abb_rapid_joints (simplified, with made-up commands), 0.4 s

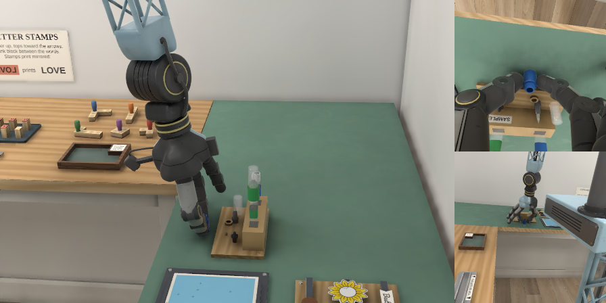R joints -24 41 -7 127 -26 2 -37, 590 144 28, 20 -3 -98, 14 99 0, 17, tips 0 -21 176, 30 107 170, 0 18 178, -30 107 170. Torso joints 530. Camera 572 -835 630, 7 90 -43, 100 -9 -3
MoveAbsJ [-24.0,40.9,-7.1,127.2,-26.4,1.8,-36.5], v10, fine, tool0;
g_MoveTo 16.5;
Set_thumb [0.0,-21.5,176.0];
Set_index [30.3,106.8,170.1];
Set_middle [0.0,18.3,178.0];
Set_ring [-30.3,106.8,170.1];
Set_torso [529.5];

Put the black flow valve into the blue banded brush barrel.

MoveAbsJ [-24.0,41.0,-7.1,127.1,-26.4,1.8,-36.5], v10, fine, tool0;
g_MoveTo 19.7;
Set_thumb [0.0,-23.6,176.0];
Set_index [30.3,106.8,171.1];
Set_middle [0.0,19.3,178.0];
Set_ring [-30.3,106.8,171.1];
